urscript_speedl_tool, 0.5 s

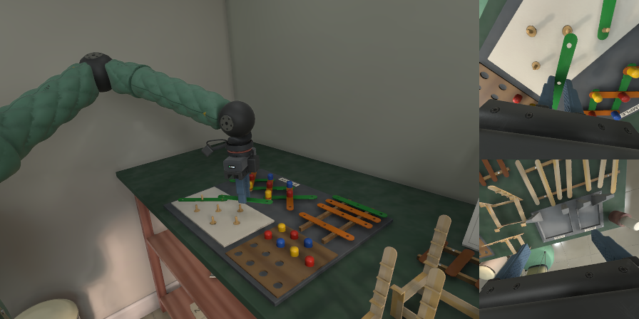R 345 167 148, 0 100 0, 55 0 -84, 110. L -18 355 700, 0 100 1, 38 -1 93, 17. Base. Camera 422, -3 34 94, 100 9 0

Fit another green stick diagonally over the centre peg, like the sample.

speedl(in_tool([0.000, -0.001, -0.001, 0.00, 0.00, 0.00]), a=5) # right
rq_move(0) # right
speedl(in_tool([0.152, -0.007, 0.035, 0.01, 0.00, -0.43]), a=5) # left
rq_move(254) # left
set_base([0.000, 0.000, 0.000])
